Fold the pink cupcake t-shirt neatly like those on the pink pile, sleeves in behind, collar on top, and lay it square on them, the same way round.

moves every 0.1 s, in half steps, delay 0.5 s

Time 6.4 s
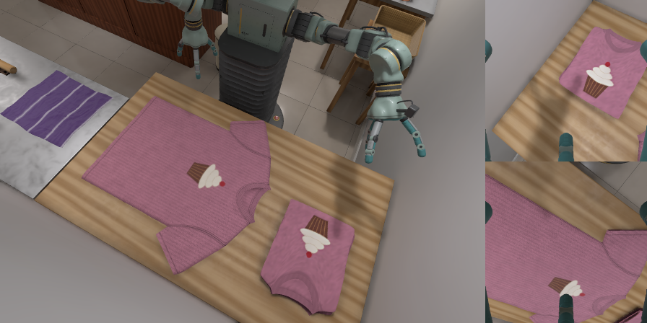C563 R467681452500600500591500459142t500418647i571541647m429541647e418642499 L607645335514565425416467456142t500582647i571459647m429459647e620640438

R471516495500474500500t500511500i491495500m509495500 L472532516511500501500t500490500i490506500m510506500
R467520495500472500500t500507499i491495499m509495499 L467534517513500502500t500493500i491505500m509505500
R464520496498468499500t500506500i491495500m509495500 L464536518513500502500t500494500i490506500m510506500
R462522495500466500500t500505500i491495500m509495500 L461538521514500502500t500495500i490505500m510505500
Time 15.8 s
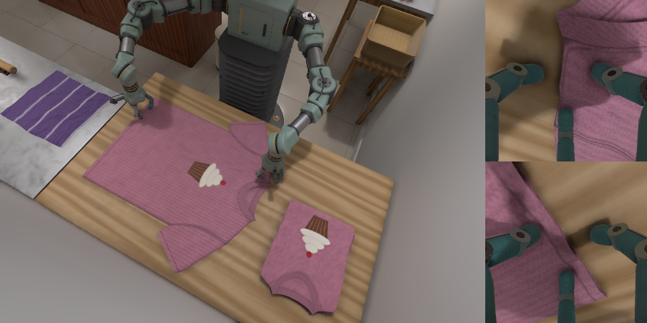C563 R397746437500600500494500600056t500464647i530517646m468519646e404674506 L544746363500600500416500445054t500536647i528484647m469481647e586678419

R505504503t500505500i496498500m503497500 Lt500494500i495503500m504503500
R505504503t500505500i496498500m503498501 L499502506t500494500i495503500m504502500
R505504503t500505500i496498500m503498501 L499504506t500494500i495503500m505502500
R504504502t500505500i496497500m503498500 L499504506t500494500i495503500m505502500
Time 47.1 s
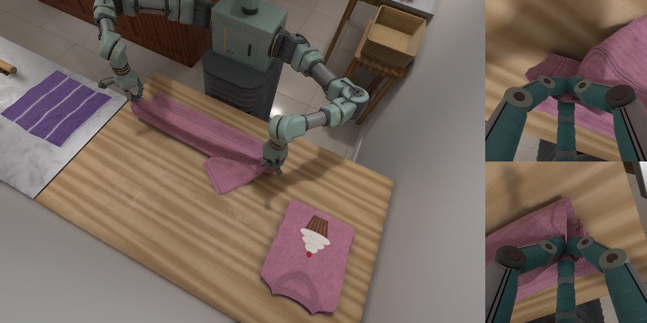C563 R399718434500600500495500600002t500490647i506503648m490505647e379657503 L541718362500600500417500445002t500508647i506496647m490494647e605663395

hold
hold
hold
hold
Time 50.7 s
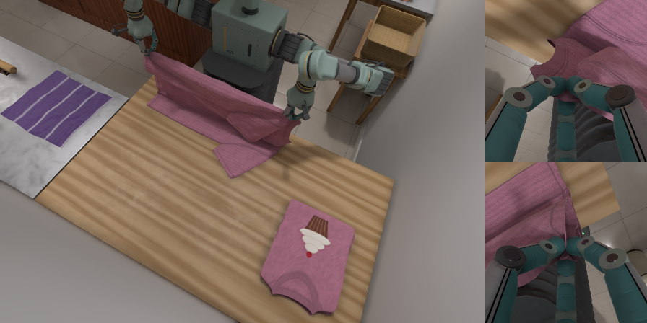C563 R414686466500600500495500600002t500490647i506503648m490505647e381646525 L557686393500600501417500445002t500508647i506496647m490494647e621652410

R497506496503500499500 L497506496501500498500
R494514490 L494514488504500497500
R491522482505500498500 L491522482
R488524479505500498500 L489524477506500496500
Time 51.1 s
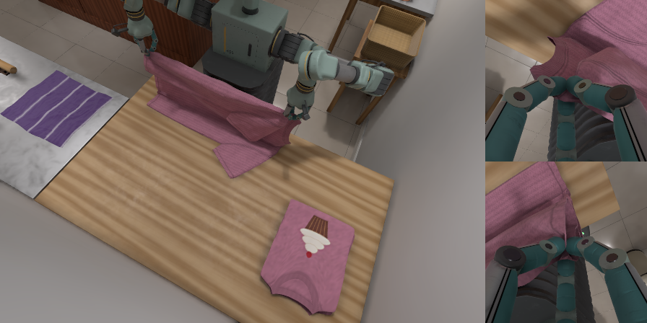C563 R414686466500600500495500600002t500490647i506503648m490505647e381646525 L557686393500600500417500445002t500508647i506496647m490494647e621652410

R487526476506500496500 L487528476506500496500
R487528476506500496500 L487528476506500496500
R486530473506500496500 L486532473506500496500
R486532473506500496500 L486532473506500496500
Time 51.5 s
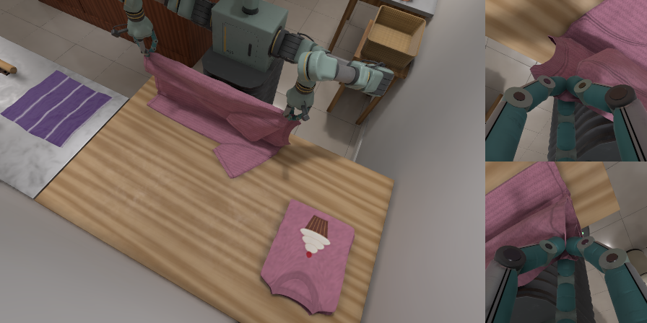C563 R414687465501600501494499600002t500490647i506503648m490505647e380646524 L557687393500600501417501445002t500508647i506496647m490494647e621652409

R484534472506500496500 L485534471506500496500
R483536470506500496500 L485534471506500496500
R482538469508500497500 L484536468506500496500
R483538467508500497500 L484538468508500497500
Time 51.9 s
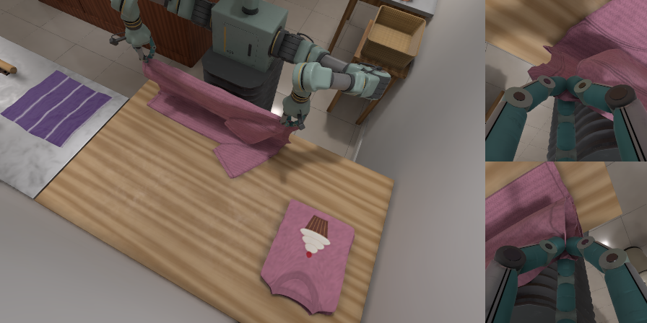C563 R412692461503600505494496600002t500490647i506503648m490505647e380648519 L555692388502600505417505445002t500508647i506496647m490494647e617653406

R483540467508500497500e503504461 L483540467508500497500
R483540467506500496500e504506460 L483540467508500497500
R483540467507500495500e504508460 L481540466506500496500
R481540466507500495500e503514457 L481540466507500495500
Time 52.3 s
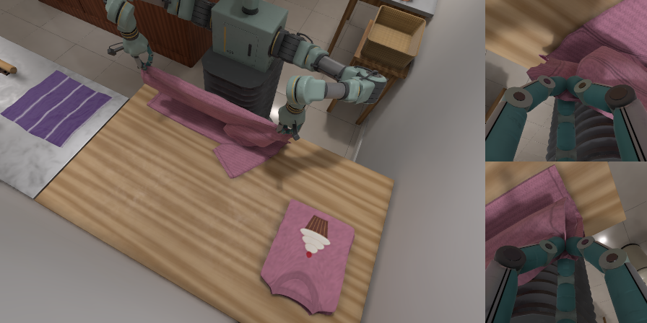C563 R409698456505600509494492599002t500490647i506503648m490505647e380650514 L553698383505599509417509445002t500508647i506496647m490494647e613655402

R482542464509500495500e504518451 L482542464507500495500
R482542464508500497500 L482542464509500495500
R482542464508500497500 L482542464508500497500
R482542464508500497500 L482542464508500497500
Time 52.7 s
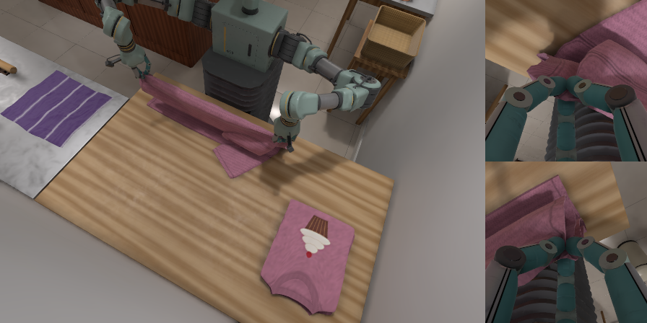C563 R407704451506599513494488599002t500490647i506503648m490505647e380651510 L550704378506599513417513446002t500508647i506496647m490494647e610656400

R480542464506500496500 L482542464506500496500
R480542464506500496500 L481542462506500496500
R480542464506500496500 L481542462506500496500
R481542462506500496500 L481542462506500496500
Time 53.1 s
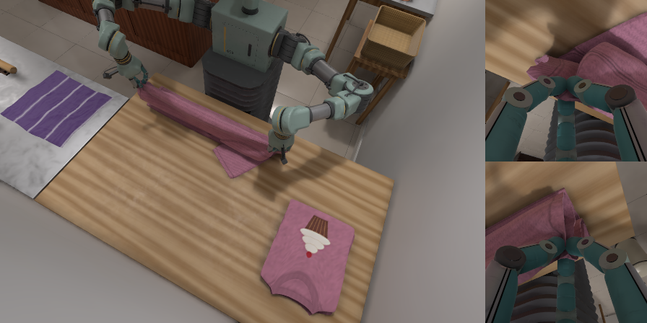C563 R404711445509598518494483598002t500490647i506503648m490505647e380653503 L547711372509598518417517447002t500508647i506496647m490494647e604658396

R481542462506500496500 L480542464506500496500
R481540462506500496500 L482540464506500496500
R482540464506500496500 L480538464506500496500
R482538464505500498500 L482538464505500498500
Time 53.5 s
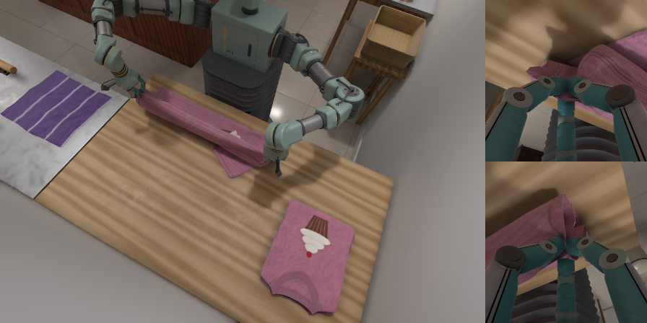C563 R401719439511597522493479597002t500490647i506503648m490505647e382656496 L544718366511597523418522447002t500508647i506496647m490494647e597661392

R482538464505500498500 L482538464505500498500
R482536464505500498500 L482536464504500497500
R482534464 L482534464
R482530464503500499500 L481530466501500498500
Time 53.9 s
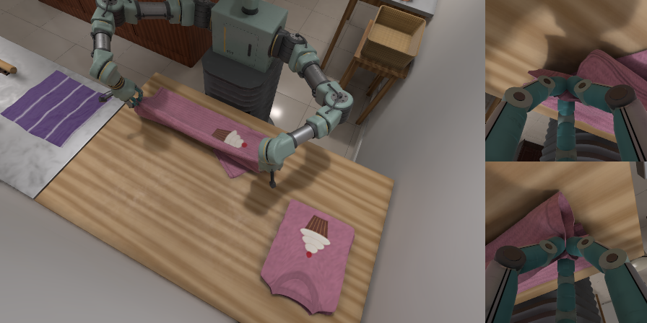C563 R397726432514595526493475596002t500490647i506503648m490505647e385661485 L540726359513595527418526449002t500508647i506496647m490494647e586665388

R481528466 L483528467
R483526467 L483526467
R484524468 L483524467
R484520468 L482522469
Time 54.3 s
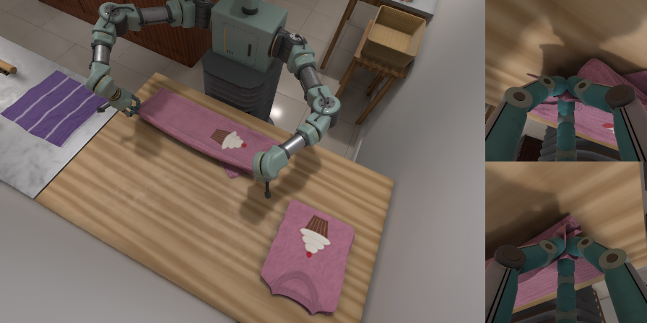C563 R394732426515594529492472596002t500490647i506503648m490505647e387664479 L538732354514594530419529449002t500508647i506496647m490494647e579667386

R484518468 L483518472
R485516471 L483516472
R486516473 L484516472
R487514476 L487512476
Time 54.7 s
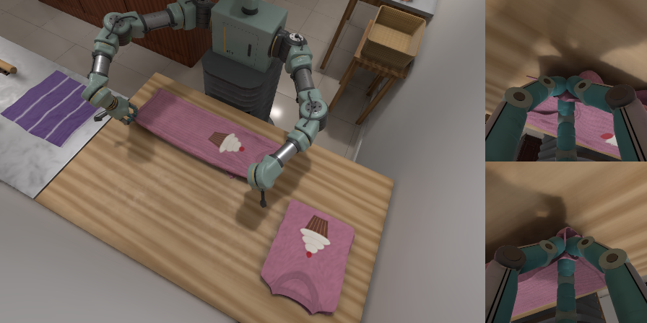C563 R391738419516594531492470595002t500490647i506503648m490505647e393668470 L534738347515594531419530450002t500508647i506496647m490494647e568672384

R493508483 L491508487
R497502492
L501498503
hold
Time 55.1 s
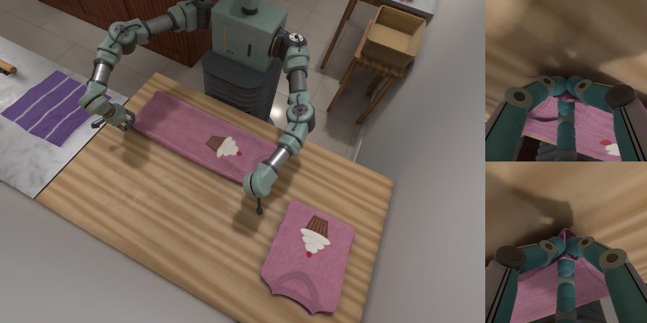C563 R389741414516594531492470595002t500490647i506504648m490505647e396671464 L532741342515594531419530449002t500508647i506496647m490494647e560674384

hold
hold
hold
hold
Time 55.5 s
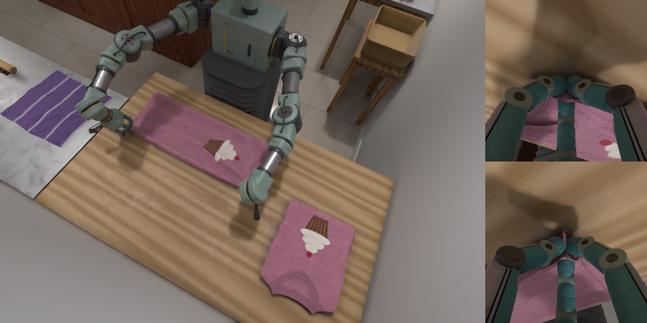C563 R387743410516594531492470595002t500490647i506504648m490505647e401675459 L529743338515594531419530450002t500508647i506496647m490494647e550678384

R503498508
R505498509
hold
hold
hold
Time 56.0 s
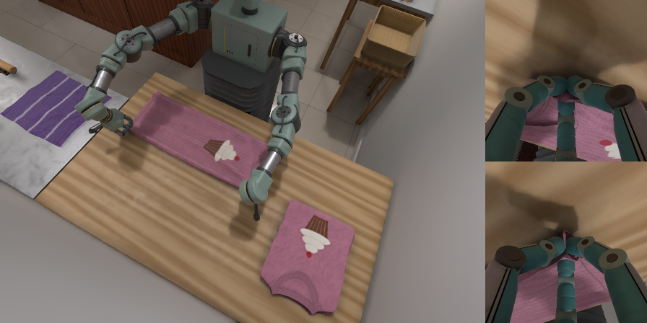C563 R387743410516594530492470595002t500490647i506504648m490505647e401675459 L530743338515594531419530450002t500508647i506496647m490494647e550678384

R501498503 L502498505
R500498500497500501500 L499498502
R499500497 L497500501497500501500
R499500497 L497500501
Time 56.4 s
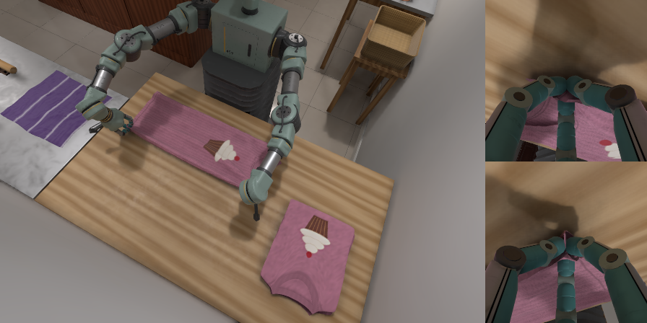C563 R387743411516594530492471595002t500490647i506504648m490505647e401674459 L530743338515594531419530450002t500508647i506496647m490494647e550678384

R499500497497500501500 L499498502
R501498498 L501498503497500501500
L500498504497500501500
R501498503499500502500
L503496508
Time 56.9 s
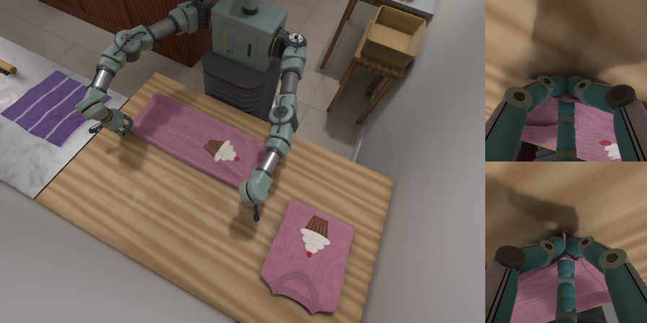C563 R386743410515594529492471596002t500490647i506504648m490505647e401675459 L529743337515594530419529449002t500508647i506496647m490494647e547680385

hold
hold
hold
hold
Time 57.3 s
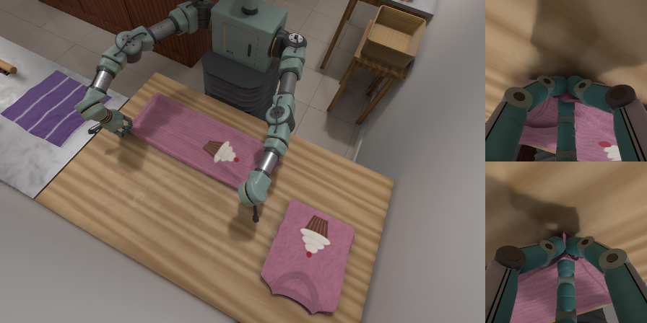C563 R386744409515595529492472596002t500490647i506504648m490505647e402675458 L529744336515595529419528449002t500508647i506496647m490494647e546680385

hold
Rt500524485i469482474m528484477 Lt500477485i472517475m528516478
Rt500514491i480488484m519489486 Lt500487491i482511485m518511486
Rt500497497i500500495m501499496 Lt500504498i502499496m501501496
Rt500486499i514508498m489506499 Lt500515500i515492499m490494500
Rt500485500i516510499m487508500 Lt500517501i517490500m488492501
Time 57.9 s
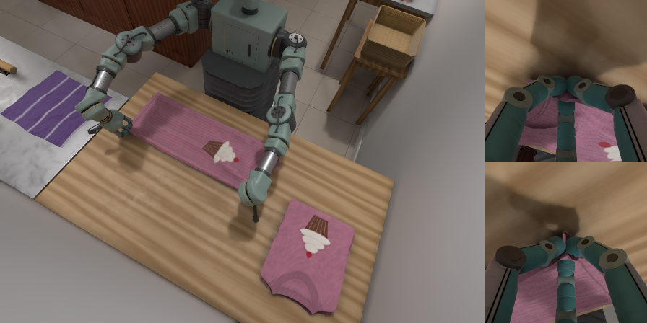C563 R386744409514595529492472596003t500490647i506504648m490505647e402675458 L529744336514595529419528449002t500508647i506496647m490494647e546680385

Rt500486501i516510501m487508501 Lt500515501i517490502m487491502
Rt500495501i507505501m494504501 Lt500505500i507495501m494496501
Ri502501501m499501501 Li501499501m499499500
hold
R502496505t500501500 Lt500499500m501501500
L505498509
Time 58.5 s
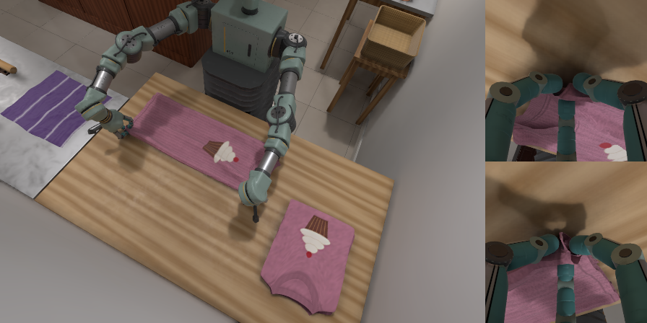C563 R386744409514595529492472596021t500480646i515508645m484509645e402675458 L529744336514595529419528449021t500520646i515492645m484491646e546680385

R499496506497500501500i499500500 L505498507499500502500
R497498505 L506496505
R497496507 L507496503
R496496505 L507496503497500501500
R496496505497500501500 L507496503
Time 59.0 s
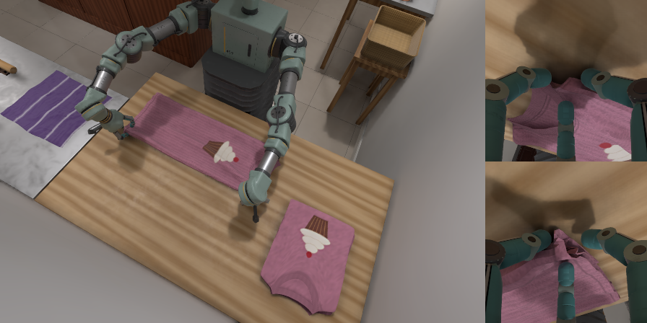C563 R386744409514595529492472596034t500475647i522513647m478513647e402675458 L529744336514595529419528449034t500525646i521487647m478487646e546680385

R494496504496500503500 L510496503495500502500
R490496506495500502500 L512494497494500504500
R483496507494500504500 L516496494494500504500
R479498507494500504500 L520496490494500504500
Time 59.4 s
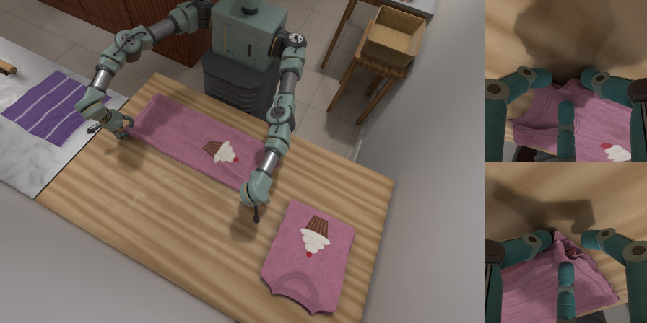C563 R385744409514595528492473596034t500475646i521513647m478513647e401675459 L529744335514595528418527449034t500525646i521488647m479488647e545681385

R474498508494500504500 L520498490495500502500
R473498509494500504500 L521496488492500503500
R473494509491500505500 L521494488491500505500
R478490509488500506500 L522490491488500506500
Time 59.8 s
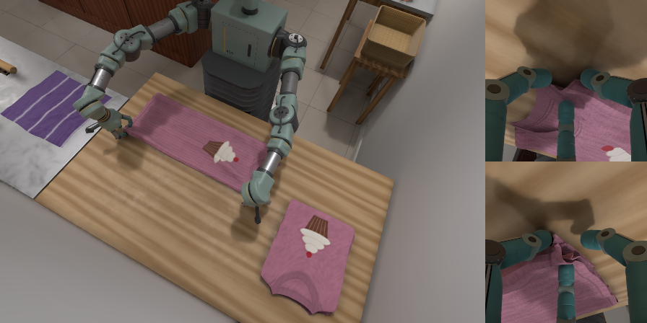C563 R383743409513596525493476597034t500475646i521513647m478513647e400674460 L531743333512596526418525448034t500525646i521488647m479488647e549679385

R482484509488500506500 L520486494488500506500
R489488508
L507490503
L503494504499500502500
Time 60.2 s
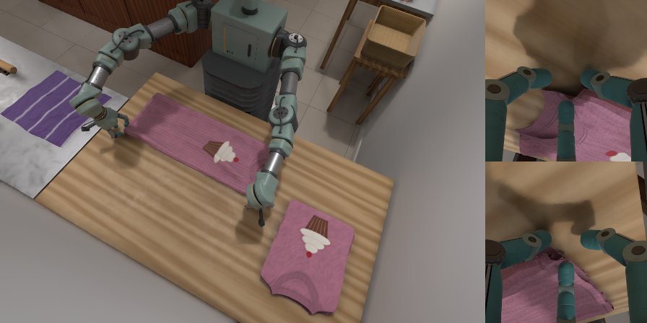C563 R379744410511597522493478597034t500475646i521513647m478513647e399674461 L533744331511597523418522447034t500525646i521488647m478488647e548680385

hold
hold
R503496504
R503492504 L503492508
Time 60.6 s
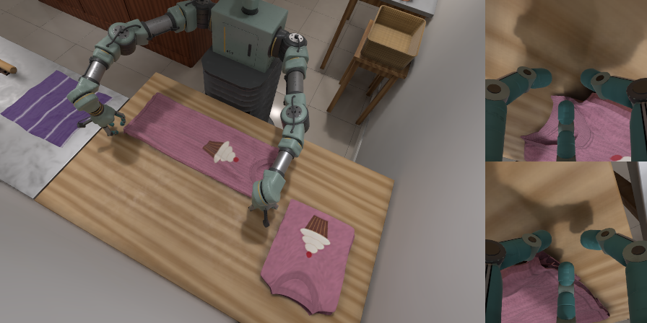C563 R376742410509598517493483598034t500475646i521513647m478513647e395672466 L536742328509598517417517446034t500525646i521488647m479488647e558677384

R503480504e507492490 L503482508e488488501
R503464504e509474491 L501466507e488472501
R503446504e507456490 L501446507e487454500
R502432505e507444490 L501432507e487446500
